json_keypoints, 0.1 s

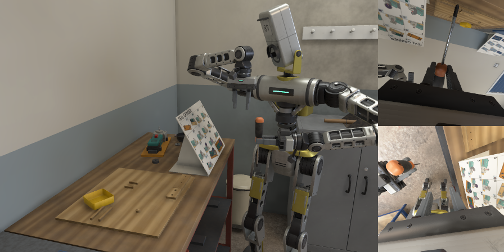R 361 -62 328, 0 -1 -100, 27 -96 1, 41. L 409 47 216, 50 -87 0, 87 50 -1, 26. Base. Camera 1433 539 584, -74 -61 -27, -63 77 -1
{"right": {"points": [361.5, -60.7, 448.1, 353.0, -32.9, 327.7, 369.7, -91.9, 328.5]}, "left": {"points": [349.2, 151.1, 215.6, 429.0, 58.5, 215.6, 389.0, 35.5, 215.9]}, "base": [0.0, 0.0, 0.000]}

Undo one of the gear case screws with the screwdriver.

{"right": {"points": [371.2, -35.3, 438.2, 360.4, -7.1, 318.1, 381.7, -64.6, 318.3]}, "left": {"points": [349.1, 150.2, 216.1, 417.9, 51.4, 216.1, 399.8, 41.0, 216.2]}}
